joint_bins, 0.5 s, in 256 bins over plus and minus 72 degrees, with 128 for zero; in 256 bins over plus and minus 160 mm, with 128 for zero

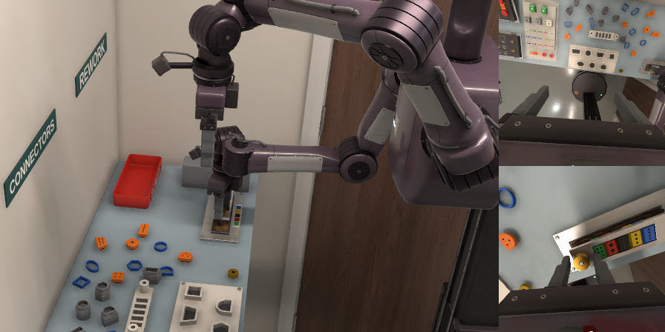R joints 14 5 -3 79 69 -96 133, 479 -306 71, 0 0 -100, -35 -94 0, 38. L joints 147 19 -133 89 -75 53 145, 507 155 522, 0 0 -100, 0 -100 0, 110. Torso joints 928. Base. Camera 470 1276 1138, -3 -86 -51, -100 -1 7

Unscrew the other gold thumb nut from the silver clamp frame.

128 128 128 128 129 128 132 0 128 128 128 128 128 128 128 255 128 128 128 128
